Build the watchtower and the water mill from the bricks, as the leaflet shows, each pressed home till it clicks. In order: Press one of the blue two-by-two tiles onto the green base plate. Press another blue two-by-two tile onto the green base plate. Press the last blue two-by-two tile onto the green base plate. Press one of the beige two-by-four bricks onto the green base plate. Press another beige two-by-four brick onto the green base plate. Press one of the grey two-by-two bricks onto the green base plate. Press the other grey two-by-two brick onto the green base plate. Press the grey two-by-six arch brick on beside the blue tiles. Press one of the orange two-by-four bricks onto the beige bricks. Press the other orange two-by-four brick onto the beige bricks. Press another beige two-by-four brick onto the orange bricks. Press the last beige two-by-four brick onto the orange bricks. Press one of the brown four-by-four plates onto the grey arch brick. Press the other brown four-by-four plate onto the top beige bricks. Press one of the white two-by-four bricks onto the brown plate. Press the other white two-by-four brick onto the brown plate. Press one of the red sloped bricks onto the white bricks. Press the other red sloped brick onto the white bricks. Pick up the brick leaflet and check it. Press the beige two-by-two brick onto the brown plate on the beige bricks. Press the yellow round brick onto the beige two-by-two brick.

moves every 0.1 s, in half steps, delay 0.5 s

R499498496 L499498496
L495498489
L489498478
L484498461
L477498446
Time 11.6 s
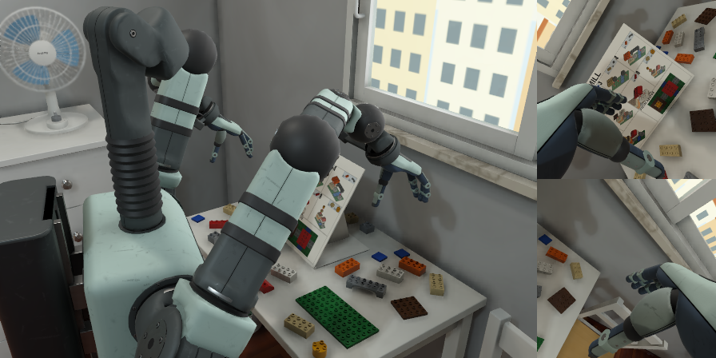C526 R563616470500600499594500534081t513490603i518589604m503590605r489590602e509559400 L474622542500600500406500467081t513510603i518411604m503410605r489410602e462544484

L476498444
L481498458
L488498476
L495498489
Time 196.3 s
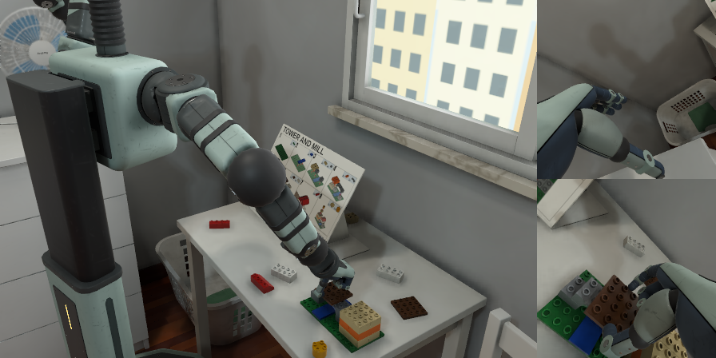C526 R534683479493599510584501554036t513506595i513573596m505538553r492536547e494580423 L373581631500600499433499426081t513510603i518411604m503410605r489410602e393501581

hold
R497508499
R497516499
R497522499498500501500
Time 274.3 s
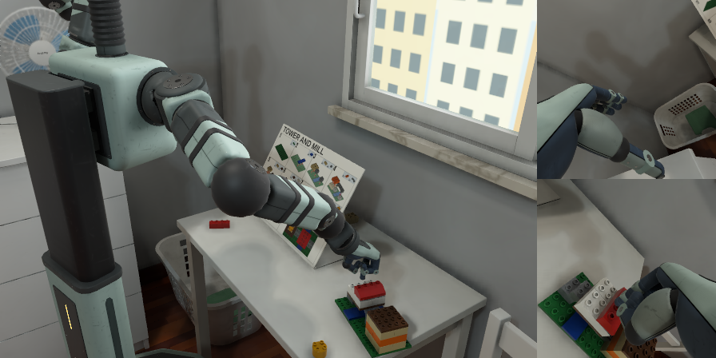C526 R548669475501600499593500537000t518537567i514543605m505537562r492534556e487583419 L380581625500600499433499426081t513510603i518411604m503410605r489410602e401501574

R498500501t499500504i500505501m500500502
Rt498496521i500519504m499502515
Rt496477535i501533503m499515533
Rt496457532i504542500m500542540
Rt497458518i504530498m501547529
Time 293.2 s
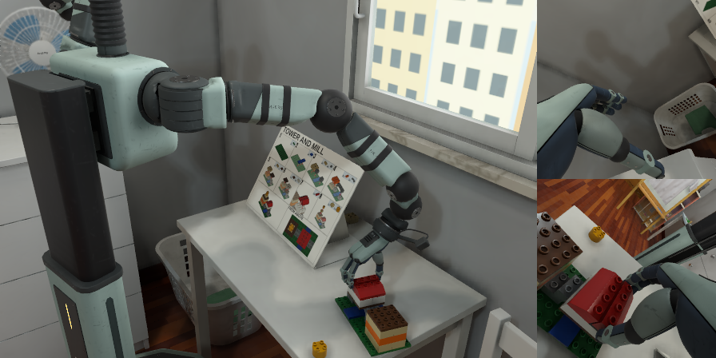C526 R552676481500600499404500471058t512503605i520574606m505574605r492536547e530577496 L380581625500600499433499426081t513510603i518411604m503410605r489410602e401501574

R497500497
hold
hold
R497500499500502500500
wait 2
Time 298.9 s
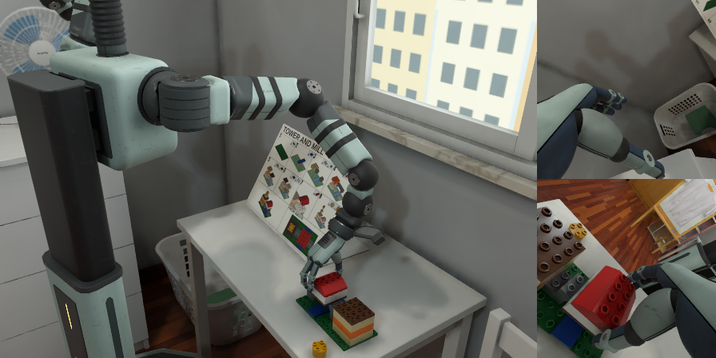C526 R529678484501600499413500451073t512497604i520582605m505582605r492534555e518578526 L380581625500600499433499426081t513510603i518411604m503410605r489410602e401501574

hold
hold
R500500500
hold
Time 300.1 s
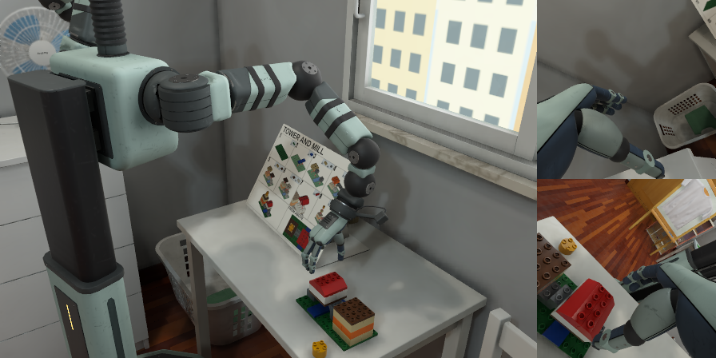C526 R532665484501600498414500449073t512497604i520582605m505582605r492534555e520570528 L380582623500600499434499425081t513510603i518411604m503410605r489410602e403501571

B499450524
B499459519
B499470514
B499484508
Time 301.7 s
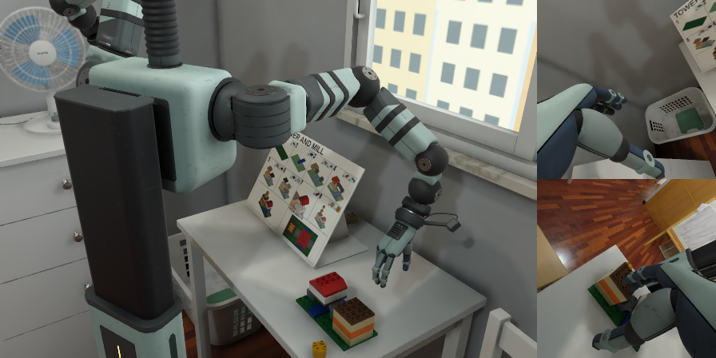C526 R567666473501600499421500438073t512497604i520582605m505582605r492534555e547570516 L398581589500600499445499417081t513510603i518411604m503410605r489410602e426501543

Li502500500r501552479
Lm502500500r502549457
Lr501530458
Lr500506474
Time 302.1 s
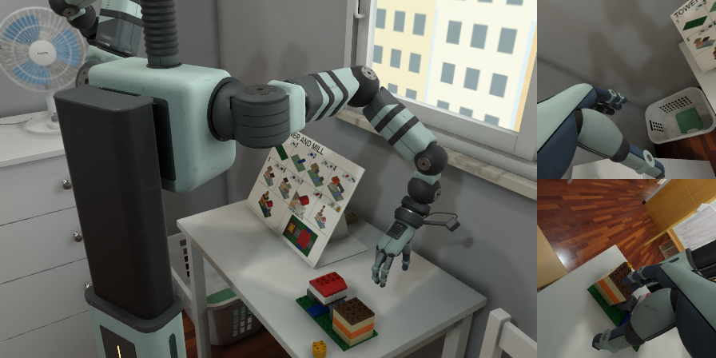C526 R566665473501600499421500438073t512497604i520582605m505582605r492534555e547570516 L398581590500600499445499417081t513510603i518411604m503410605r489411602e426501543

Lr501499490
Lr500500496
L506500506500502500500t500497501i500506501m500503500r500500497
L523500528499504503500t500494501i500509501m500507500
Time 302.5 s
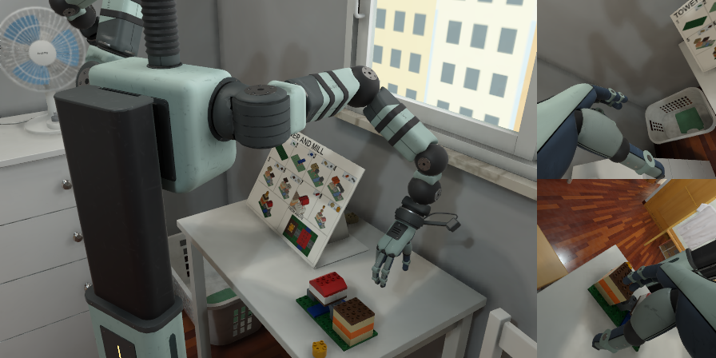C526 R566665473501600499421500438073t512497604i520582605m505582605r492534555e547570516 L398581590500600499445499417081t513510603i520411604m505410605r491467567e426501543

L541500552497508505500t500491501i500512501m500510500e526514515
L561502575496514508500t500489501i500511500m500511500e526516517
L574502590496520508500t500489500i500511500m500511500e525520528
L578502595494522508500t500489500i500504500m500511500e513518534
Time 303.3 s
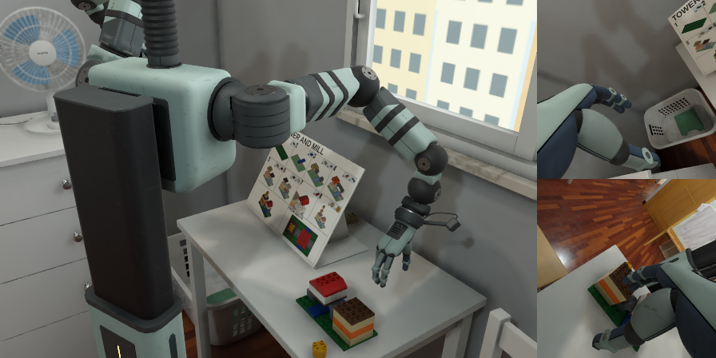C526 R567666473501600499421500438073t512497604i520582605m505582605r492534555e547570516 L411581605495600496437494423061t513499605i520427605m505423605r491466556e432505547

L614538490492524507500t500499500i500501500m500501500r501500500e542522500
L615542466492522507500t500495500i500503500m500503500e533510484
L610542457494518506500t500505500i500498500m500498501r500500501e520500477
L607544454495512504500t500503500e512496477
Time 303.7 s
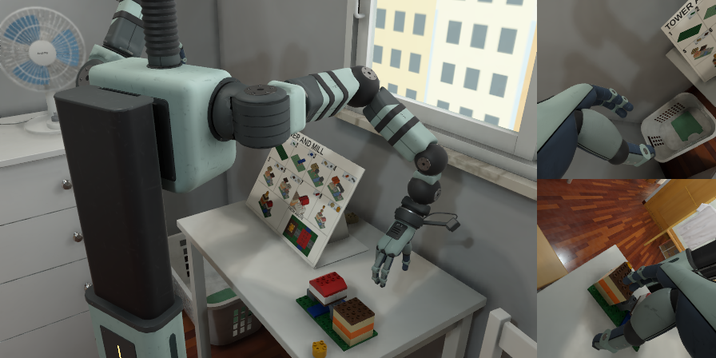C526 R566665474501600499421500438073t512497604i520582605m505582605r492534555e547570516 L432584622486599492424484437049t513492605i520430605m505430605r491466556e436510555

L607544454496506501500m500498500e508496485
L608544456e508500491
L608544458e506506500
L610546455502502499500e509512510
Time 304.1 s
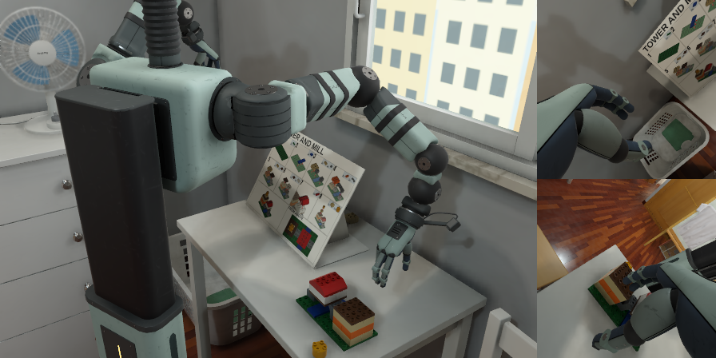C526 R567666473501600499421500438073t512497604i520582605m505582605r492534555e547570516 L457593617478597488416476452042t513487605i520433606m505433605r492466555e443513552

L609546453e513520521
L610544455e519528528
L608546456e527540533
L608546456e533552534
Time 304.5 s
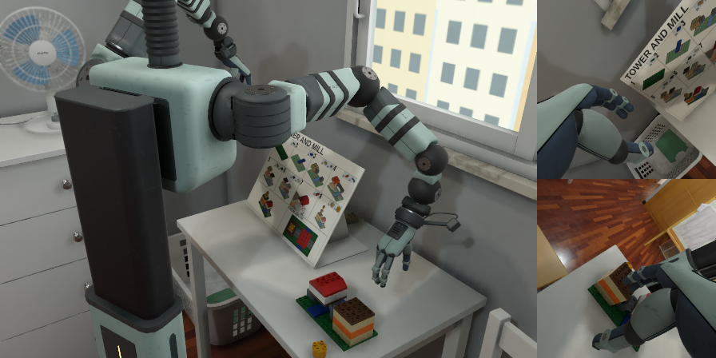C526 R567666473501600499421500438073t512497604i520582605m505582605r492534555e547570516 L480603607477597487415474454046t513490605i520431606m505431605r491466556e444512550

L607544454e541562531
L605544455e549572524
L594540460e552574513
L572530469e544566505
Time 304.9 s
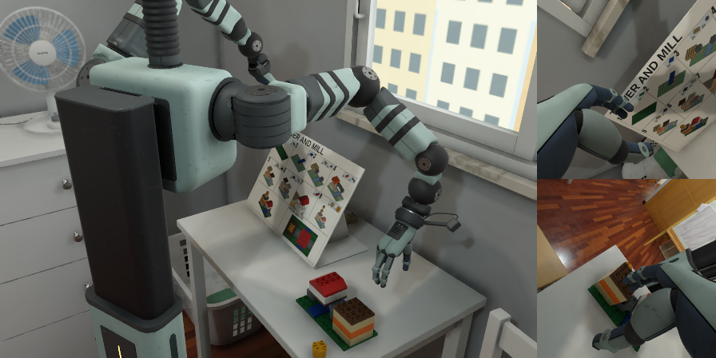C526 R567666473501600499421500438073t512497604i520582605m505582605r492534555e547570516 L505613596477597488415474455046t513490605i520431606m505431605r491466556e448518554

L547518477e530550501
L518508490
hold
L494498500
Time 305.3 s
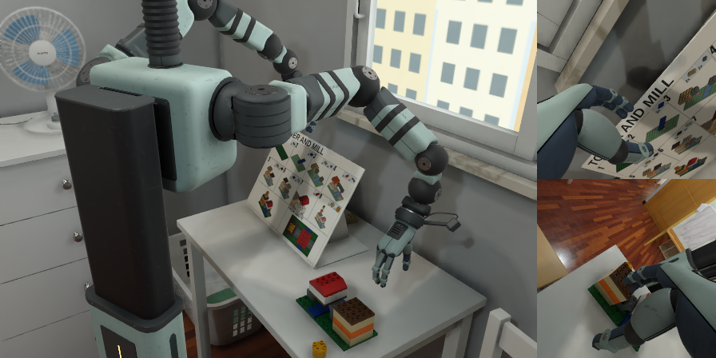C526 R567666473501600499421500438073t512497604i520582605m505582605r492534555e547570516 L527622587477597487415474455046t513490605i520431606m505431605r491466556e458532559

hold
L499502498t500497500i500503500m500503500
L503512497t500495500i500505500m500505500
L503524495t500495500m500505500
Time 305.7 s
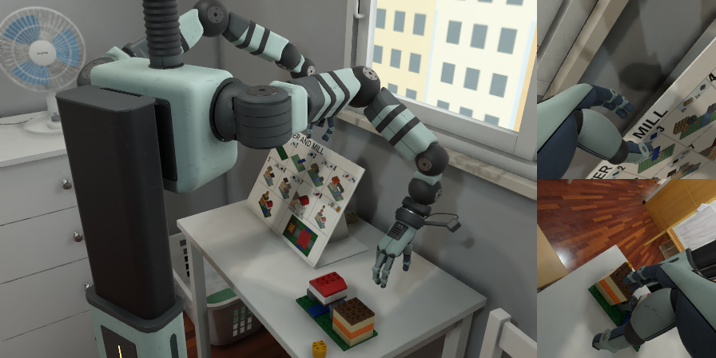C526 R567666473501600499421500438073t512497604i520582605m505582605r492534555e547570516 L534625584477597488415474454046t513490605i520431606m505431605r491466556e462538559

L498538494t500495500i500505500m500505500e507530510
L491544492500498500500t500496500i500505500m500505500e507532515
L490536495t500496500i500506500m500505500e505526511
L491522497t500496500i500506500m500505500e504518505
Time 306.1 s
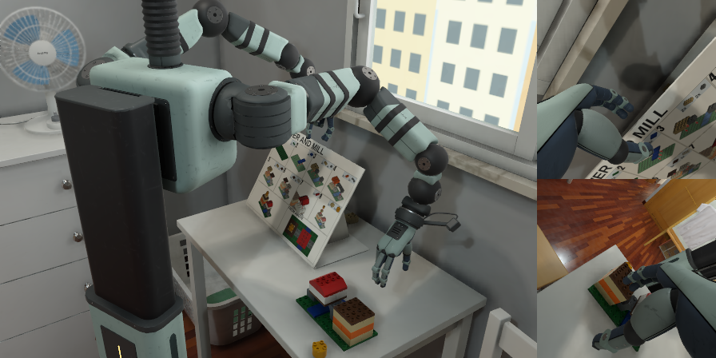C526 R567666473501600499421500438073t512497604i520582605m505582605r492534555e547570516 L534626584478597487415474454042t513488605i520433606m505433605r491466556e462539559

Lt500496500i500506500m500505500
Lt500495500i500506500m500505500
Lt500495500i500506500m500505500
Lt500495500i500506500m500505500
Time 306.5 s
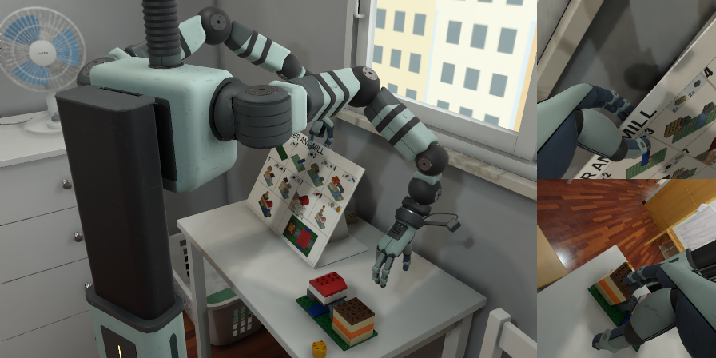C526 R567666473501600499421500438073t512497604i520582605m505582605r492534555e547570516 L534634583478597487415474454031t513483605i520440606m505439605r491466556e463543561

Lt500495500i500506500m500505500
Lt500495500i500506500m500505500
Lt500495500i500506500m500505500
Lt500495500i500507500m500505500
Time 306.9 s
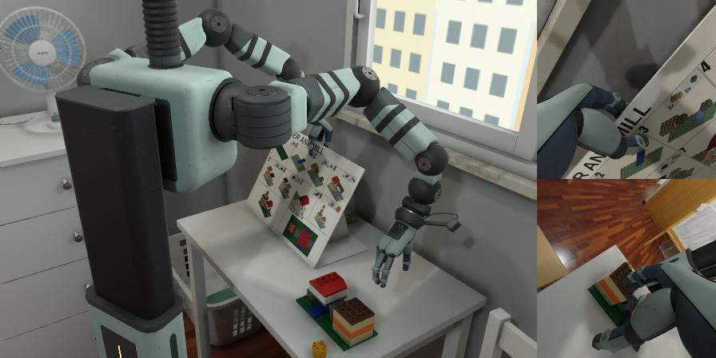C526 R567666473501600499421500438073t512497604i520582605m505582605r492534555e547570516 L534635582478597487415474454019t513478605i520447606m505445605r491466556e463544561

L494500500t500494500i500502499m500505500
L492500500t500494500i500501499m500506500
Lt500497499i500502499m500501499
Lt501490496i499508497m500503498r500500499
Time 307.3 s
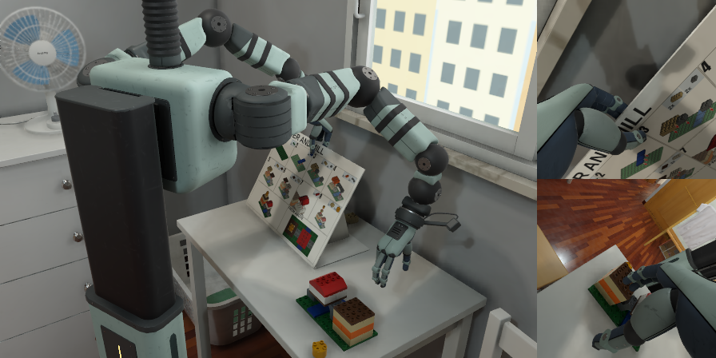C526 R567666473501600499421500438073t512497604i520582605m505582605r492534555e547570516 L534635582478597487415474454008t513472605i520453606m505451605r491466556e463544561

Lt502482493i497511496m499506496r500500497
L496498499t502478490i497511495m499508495
L488494495i497510496m499506497
L477488488r500500498
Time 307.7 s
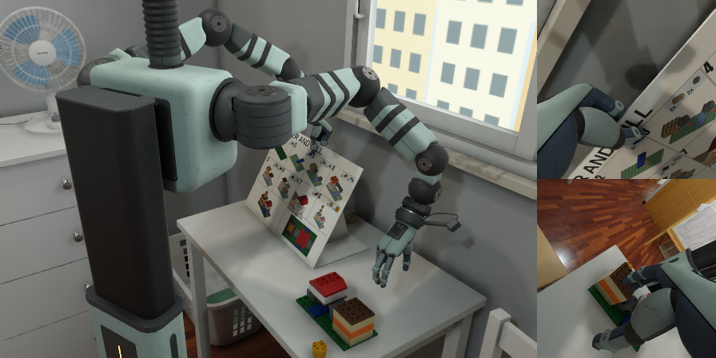C526 R567666473501600499421500438073t512497604i520582605m505582605r492534555e547570516 L533636583477597487415474454001t513470606i520456606m505456606r491466556e463544561

L467482481t502481492m500507496r500500498
L459480477r500500498
L452480475
L452480473t502480492r500500498
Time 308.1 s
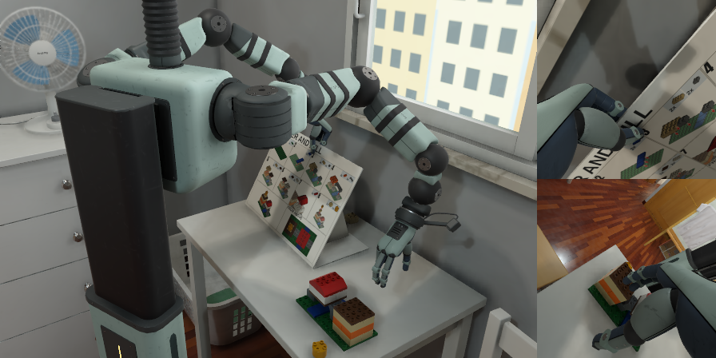C526 R567666473501600499421500438073t512497604i520582605m505582605r492534555e547570516 L532635582477597487415474454000t513468604i521458606m505457604r491466553e463543561

L457478478
L467472481
L480462489m499506497r500499498
L491456497
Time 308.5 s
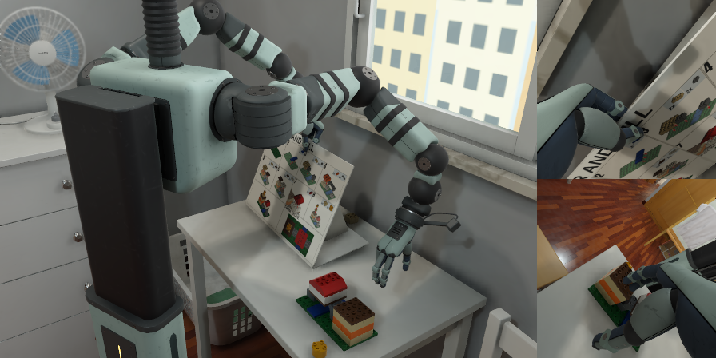C526 R567666473501600499421500438073t512497604i520582605m505582605r492534555e547570516 L525631578478597488415474454000t513468604i521458605m505458604r491466551e458534562

L494458500
L489466504
L478466511t504479491m500507496r500499499
L464464518
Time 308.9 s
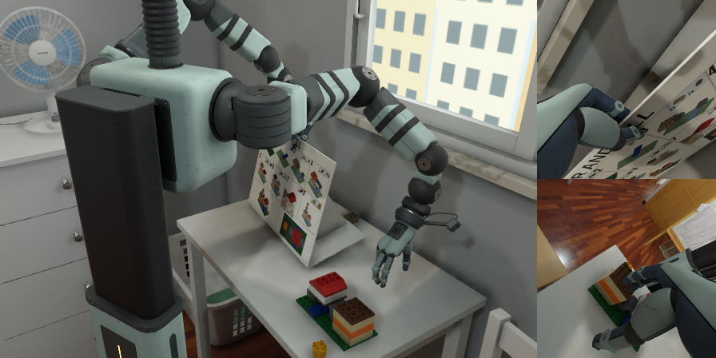C526 R567666473501600499421500438073t512497604i520582605m505582605r492534555e547570516 L518626575478597488415475454000t512469605i521459605m505457604r491466549e452527561

L450458526500502500500
L437456532
L428452537498502501500
L422450539498504501500
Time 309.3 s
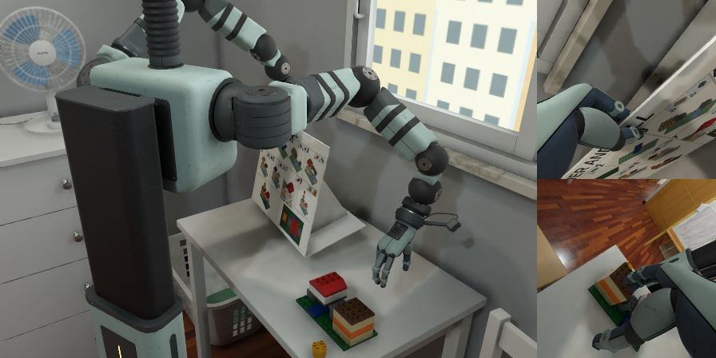C526 R567666473501600499421500438073t512497604i520582605m505582605r492534555e547570516 L516618576477597488415474454000t512469605i521460605m505457604r491465548e448522560

L423452541e427476514
L423450541500504500500
L421450541500504500500
L422452539500504500500
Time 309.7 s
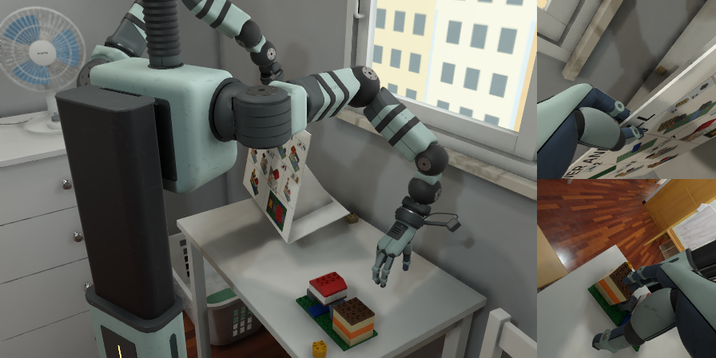C526 R567666473501600499421500438073t512497604i520582605m505582605r492534555e547570516 L504609583477597488414474455000t512469605i521460605m506457604r491464547e436515562

L423452541500504500500
L423450541499504503500
L423450541499504503500
L423450541500504500500
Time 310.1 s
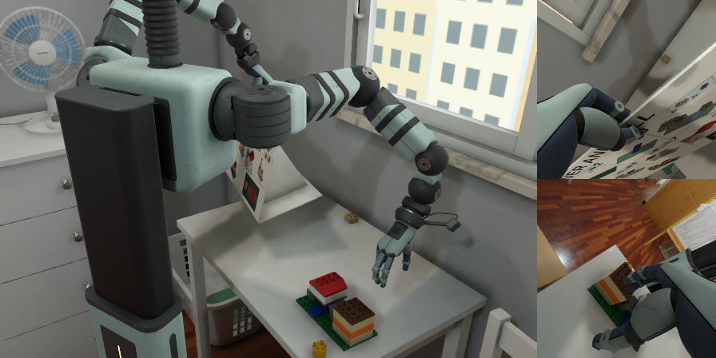C526 R567666473501600499421500438073t512497604i520582605m505582605r492534555e547570516 L487599593477597489413474458000t513469605i521460605m506457604r491464547e419509564

L423450541t505479491i497508497m498508496
L424452538500502500500
L428454537500504500500
L432456536
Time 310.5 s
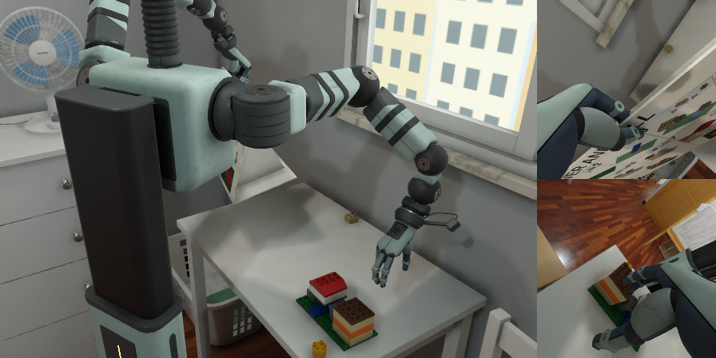C526 R566666473501600499421500438073t512497604i520582605m505582605r492534555e547570516 L471589602476596489412474460000t513469605i521460605m506457604r491464547e405506562

L439464532
L450474526501502502500
L462488518
L476502512
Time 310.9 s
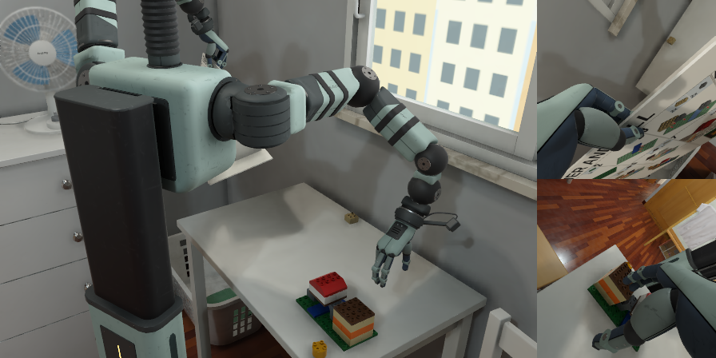C526 R566665473501600499421500438073t512497604i520582605m505582605r492534555e547570516 L455579612477597490411474462000t513469605i521460605m505457604r491464547e394506559

L487506504
hold
hold
hold
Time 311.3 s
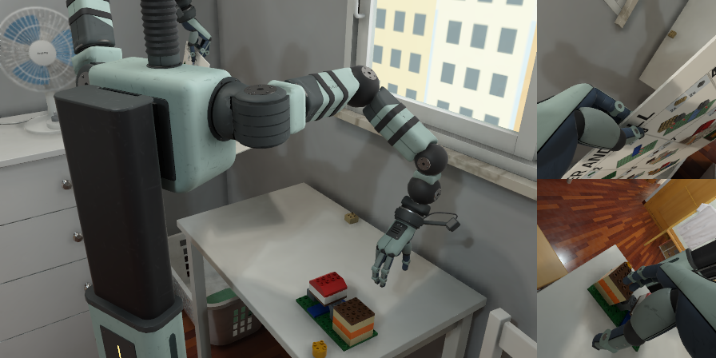C526 R566665473501600499421500438073t512497604i520582605m505582605r492534555e547570516 L444574618476597490411474463000t513469605i521460605m504457604r491464547e391506558

hold
hold
L501496497t504478490i495509496
hold
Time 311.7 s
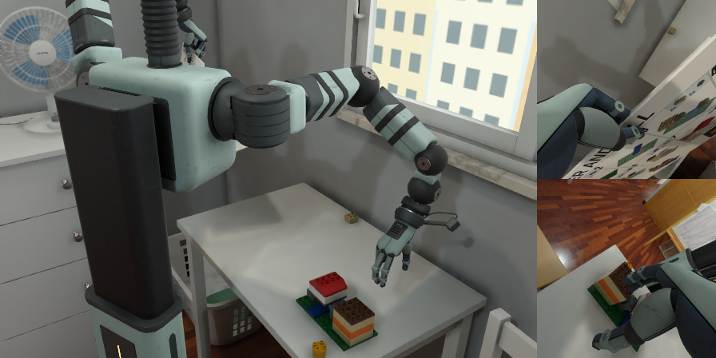C526 R566665474501600499421500438073t512497604i520582605m505582605r492534555e547570516 L442575619476597490411474464000t513469605i521460605m504457604r491464547e390506558

L501498496
Lt505479491i499508497
hold
Rt500503500i500498500m500498500
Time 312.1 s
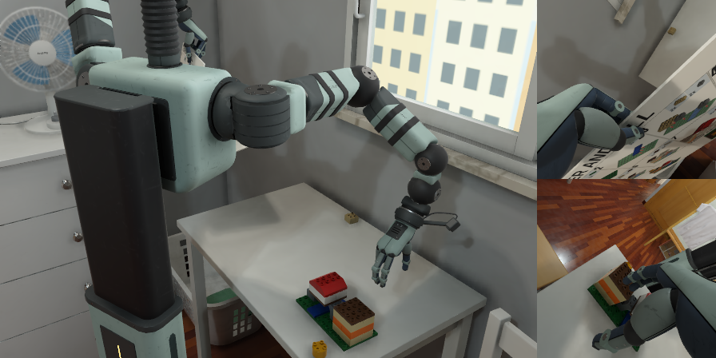C526 R566665473501600499421500438073t512497604i520582605m505582605r492534555e547570516 L442575619476596490411474463000t513469605i521459605m504457604r491464547e390506558

R498502513502508499500t500506500i500494500m500495500
R497504532501518497500t500509500i500491500m500491500 Li496509496
R496508547503530495500i500494500m500489500 L499496498
R493510559505540494500t500506500i500494500m500495500
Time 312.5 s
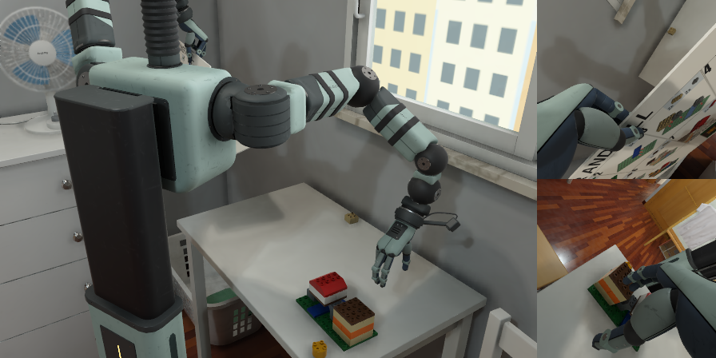C526 R566665473501600499421500438073t512497604i520582605m505582605r492534555e547570516 L443575619476596490411474463000t513469605i520459605m504458604r491464547e390506558

R494510563506546494500t500505500i500495500m500495500
R494510561506548494500t500508500i499495500
R493510557507550496500t500501500i500499500m500500501
R494508556509550495500t500500501i500499500m500499500
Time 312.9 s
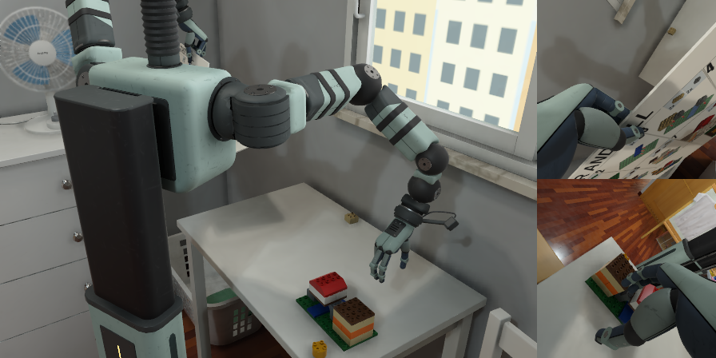C526 R566667480503600500414502449057t513504604i520574605m505574605r492534555e549567514 L443575619476596490411474463000t513468605i519458605m504458604r491464547e390506558

R496508554509550495500t500498500 Lt502480491m500506496
R493508552509550495500m500499500
R493508550511550496500
R495508550511548496500
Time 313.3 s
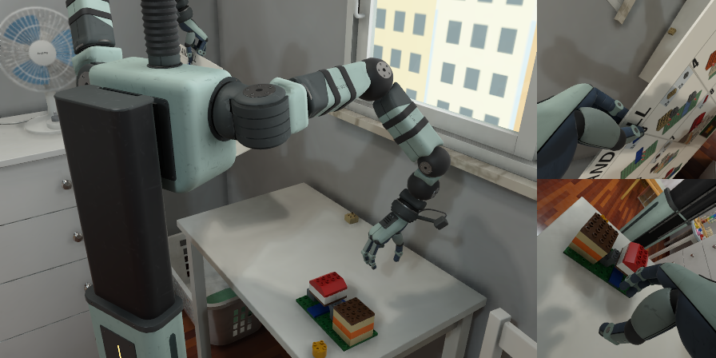C526 R565669494507600502402508482046t512511604i520569605m505570605r492534555e554563508 L443575619476596490411474463000t514468604i518457606m504458604r491464547e390506558

R495508552511548496500
R493508552511548496500
R494508554514550498500
R494508554514550498500
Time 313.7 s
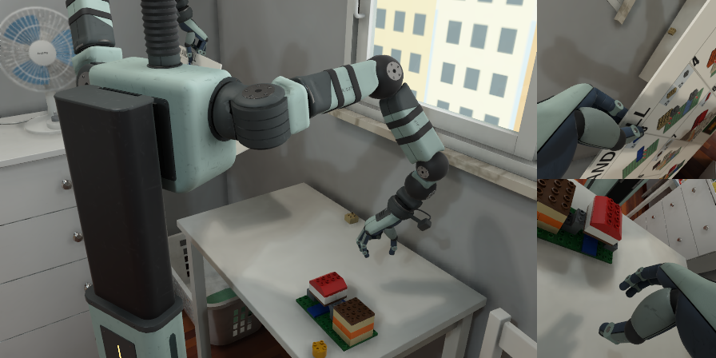C526 R565671505513599505403511521048t512509604i520569605m505570605r492534555e557561503 L443575619476596490411474463000t513468604i518457606m505458604r491464547e390506558

R493510557514548498500
R494510561514548498500
R494512569514548498500
R493512578514544498500 Lt501480491
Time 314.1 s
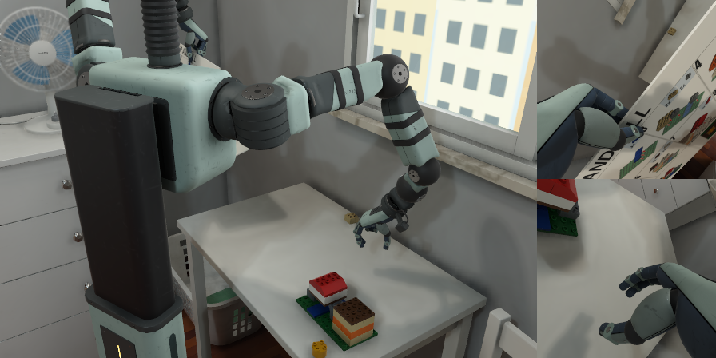C526 R564673517517598508417510555048t512509604i520569605m505570605r492534555e559561500 L443575619476596490411474463000t513468604i518457606m505458604r491464547e390506558

R492514595512530498500
R492518607506514500500
R492520616
R490518616
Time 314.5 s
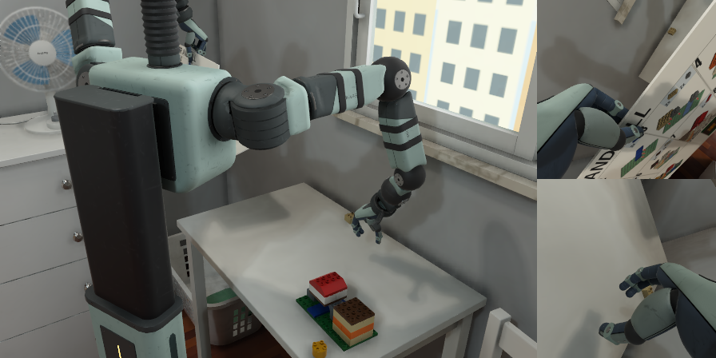C526 R564676531523597510443504582048t512509604i520569605m505570605r492534555e559562500 L443575619476596490411474463000t513468604i518457606m505458604r491464547e390506558

R491518612499500498500
R492516607
R493512586
R494508563
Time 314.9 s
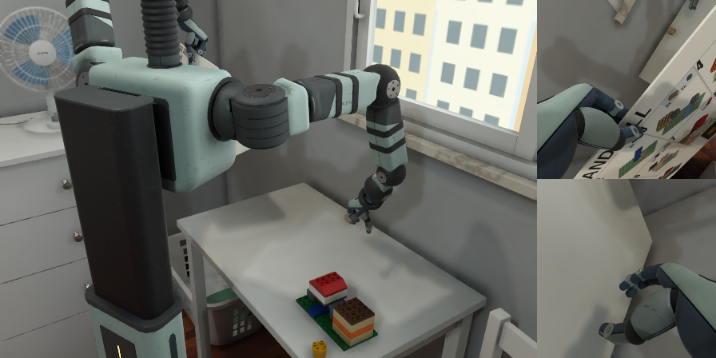C526 R562680554524596512455500590048t512509604i520569605m505570605r492534555e554569508 L443575619476596490411474463000t513468604i518457606m505457604r491464547e390506558

R498504534
hold
hold
hold
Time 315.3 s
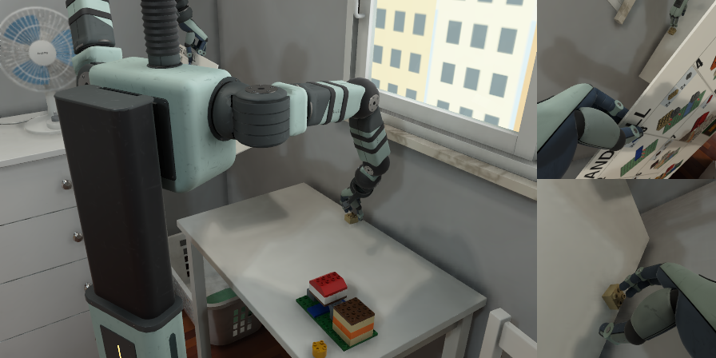C526 R561684577525596512456501590048t512509604i520569605m505570605r492534555e546579516 L443575619476597490411474463000t513468604i518457606m505457604r491464547e390506558

hold
hold
R503498495
hold
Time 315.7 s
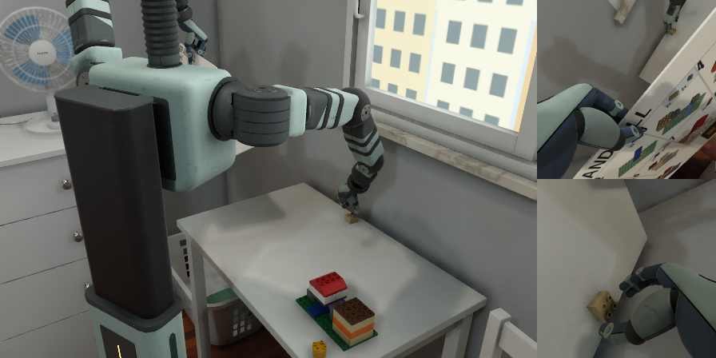C526 R561685582525596512456500590048t512509604i520569605m505570605r492534555e544582517 L443575619476597490411474463000t513468604i518457606m505457604r491464547e390506558

hold
hold
R500512508t500503500i500498500m500498500
R501526516500502500500t500506500i500497500m500497500
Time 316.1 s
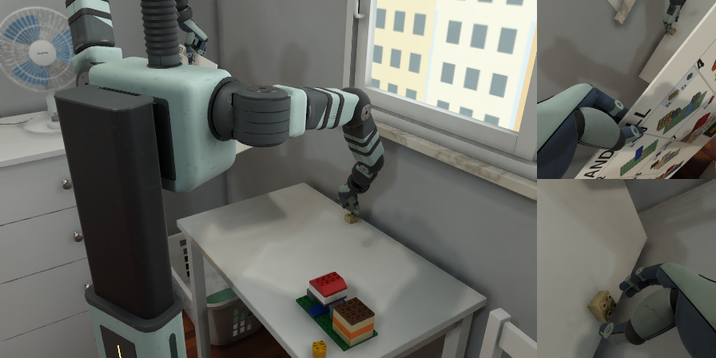C526 R561685582525596512456500590048t512509604i520569605m505570605r492534555e544582517 L443575619476597490411474463000t513467604i518457606m505457604r491464547e390506558

R500536513t500502500i500499500m500499500 Lt501481491i499510496
R501534504t500505500i500497500m500497500
R499522498t500499500i500500501m500499500
Ri500500501
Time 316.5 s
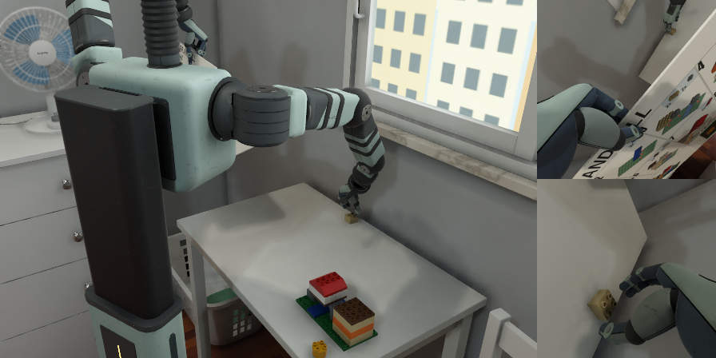C526 R561686583525596512455500590047t512509604i520569605m505569605r492534555e544584517 L443575619476597490411474463000t513468604i518457606m505457604r491464547e390506558

R497498497i500501500
hold
hold
hold
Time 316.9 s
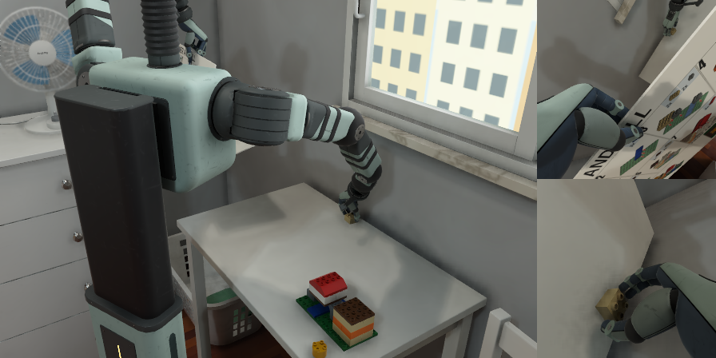C526 R562693585525596512456501590040t513514604i520566605m505566605r492534555e541594516 L443575619476596490411474463000t512468604i520457606m505457604r491464547e390506558

R499498498
hold
hold
R497496499
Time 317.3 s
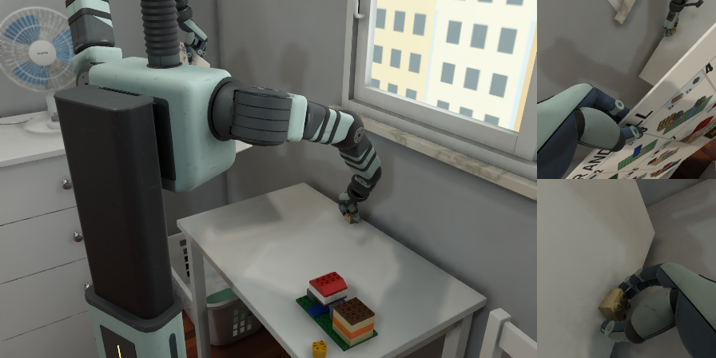C526 R561693585525596512456500590042t512512604i520567605m505566605r492534555e541595516 L443575619476597490411474463000t512468604i520458606m505457604r491464547e390506558

hold
hold
R499498496t500504500i500496500m500496500
R499500496t500505500i500495500m500495500
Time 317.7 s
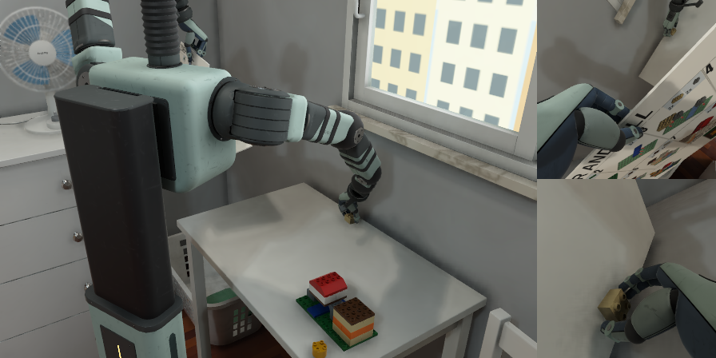C526 R561693585525596512456500590042t512512604i520567605m505566605r492534555e541595516 L443575619476597490411474463000t512468604i520458606m505457604r491464547e390506558

R499502496t500505500i500495500m500495500
Rt500504500i500495500m500495500
Rt500504500i500495500m500495500
Ri500495500m500495500
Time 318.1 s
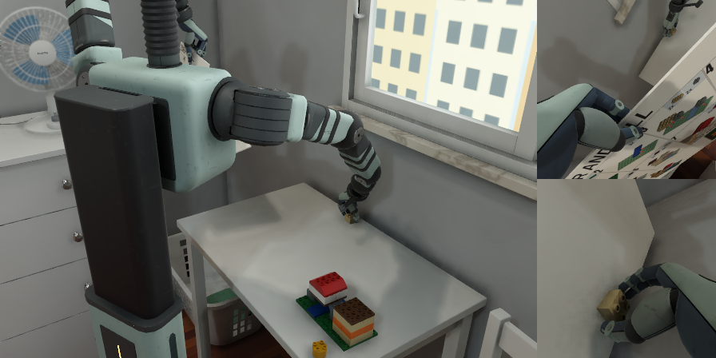C526 R561693585525596512456500590042t512512604i520566605m505566605r492534555e541595516 L443575619476597490411474463000t512468604i520458606m505457604r491464547e390506558

Rt500499500i500495500m500499500
Rt500504499i500498499m500498499
Rt501513498i499496499m500495498r500500498
Rt502521495i499493498m500492497 Lm500509495
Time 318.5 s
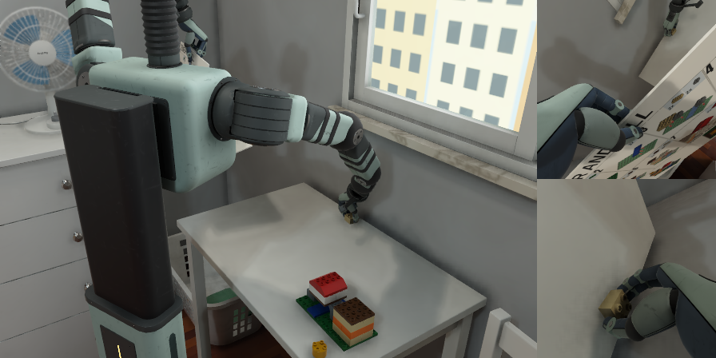C526 R561694585525596512456500590030t513517604i520560605m505560605r492534555e540596516 L443575619476597490411474463000t512468604i520458606m505457604r491464547e390506558

R498492488t502521495i499491498m500491497r500500497
R495478472i499489497m500489496
R492468446r500500498
R489468418r500500498e540422488
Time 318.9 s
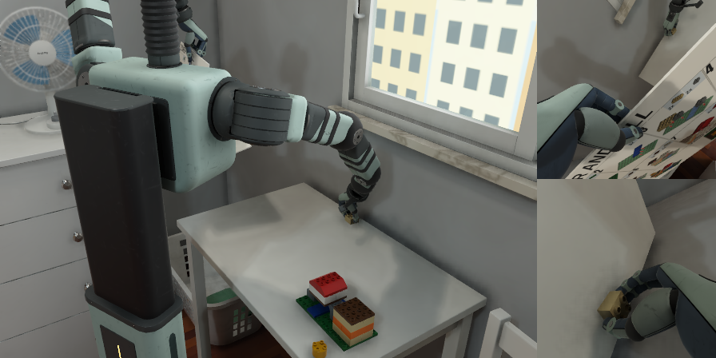C526 R561694585525596512456500590028t512517604i520558605m505558605r492534555e540596516 L443575619476597490411474463000t512468604i520458606m505457604r491464547e390506558

R487470399t502520494r500500498e541428477
R483472390501498502500
R482476388r500500498
R484476388500498500500 Lt502480492i498508497
